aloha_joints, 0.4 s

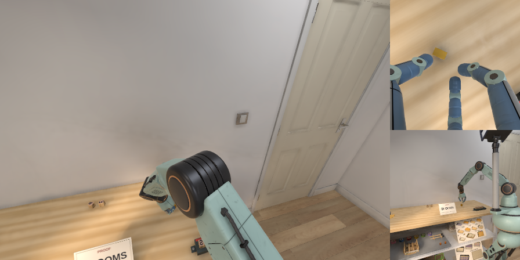R joints -27 43 90 -44 43 -150, 553 173 881, 29 -33 -90, -85 -52 -8, 31, tips 0 -44 147, 12 7 147, -12 7 147. Torso joints 285. Base. Camera 61 187 1566, 86 -22 -46, -25 -97 0
[-0.471, 0.755, 1.563, -0.776, 0.749, -2.614, 0.22, 0.000, -0.044, 0.147, 0.012, 0.007, 0.147, -0.012, 0.007, 0.147, 0.285, 0.000, 0.000, 0.000]

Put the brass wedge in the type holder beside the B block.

[-0.480, 0.790, 1.504, -0.764, 0.772, -2.645, 0.22, 0.000, -0.044, 0.147, 0.012, 0.007, 0.147, -0.012, 0.007, 0.147, 0.285, 0.000, 0.000, 0.000]
